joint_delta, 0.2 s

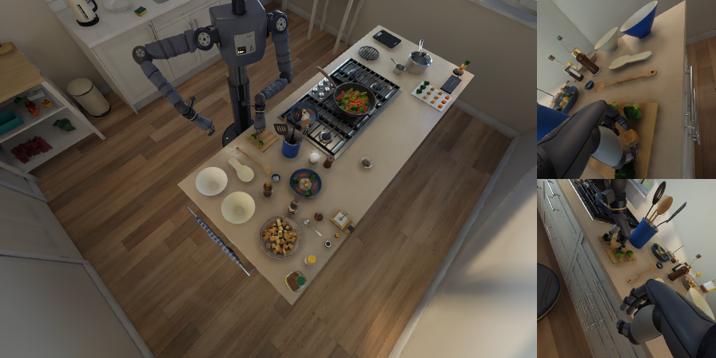R joints 32 91 -68 112 113 -28 -58, 370 -366 1029, 0 0 -100, 57 82 0, 16, tips 15 31 124, 21 62 125, 4 63 125, -13 63 122, -27 65 109. L joints 19 10 -57 100 -1 -72 37, 434 -56 947, 0 0 -100, -91 41 0, 17, tips 15 -24 124, 15 -70 125, 6 -44 74, -9 -40 66, -22 -39 60. Torso joints 905. Base. Camera 1322 -398 2210, -38 19 -91, 39 92 3

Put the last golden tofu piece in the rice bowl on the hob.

R500500500500500500500501t500501500i500500500m500500500r500500500l500500500 L499500500496498505501499t500500500i500501500m500500500r500500499l500500500 B500500500
